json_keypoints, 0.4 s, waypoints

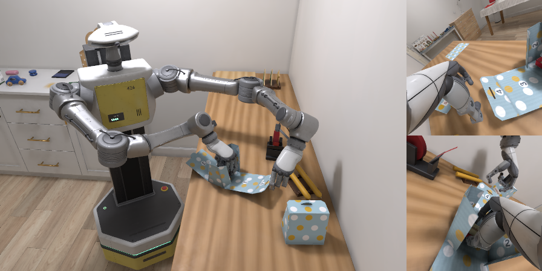R 544 302 846, 6 3 -100, 87 48 7, 19, tips 14 25 134, 17 72 135, 7 48 68, -11 46 61. L 742 392 902, -7 -6 -100, -53 85 -2, 30, tips 14 -19 122, 17 -83 124, 7 -47 80, -11 -43 71. Base. Camera 1357 -180 1643, -76 35 -55, 43 90 -1
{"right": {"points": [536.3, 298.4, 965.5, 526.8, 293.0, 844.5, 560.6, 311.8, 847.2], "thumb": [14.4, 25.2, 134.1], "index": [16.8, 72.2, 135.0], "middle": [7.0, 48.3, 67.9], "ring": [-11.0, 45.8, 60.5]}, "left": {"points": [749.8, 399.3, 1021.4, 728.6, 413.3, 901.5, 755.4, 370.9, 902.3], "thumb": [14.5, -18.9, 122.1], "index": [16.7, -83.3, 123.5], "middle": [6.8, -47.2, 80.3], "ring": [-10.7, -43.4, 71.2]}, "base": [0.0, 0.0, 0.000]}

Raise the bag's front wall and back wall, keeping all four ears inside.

{"right": {"points": [531.8, 295.6, 967.2, 529.0, 293.9, 846.7, 549.1, 305.5, 848.3], "thumb": [14.3, 32.6, 132.8], "index": [17.7, 64.6, 133.2], "middle": [7.0, 48.3, 67.8], "ring": [-10.9, 45.4, 60.9]}, "left": {"points": [749.7, 399.2, 1021.8, 728.4, 413.0, 901.8, 755.3, 370.6, 902.7], "thumb": [14.8, -18.7, 122.1], "index": [16.7, -83.4, 123.5], "middle": [6.9, -47.3, 80.3], "ring": [-10.8, -43.7, 71.6]}, "base": [0.2, -0.2, 0.000]}
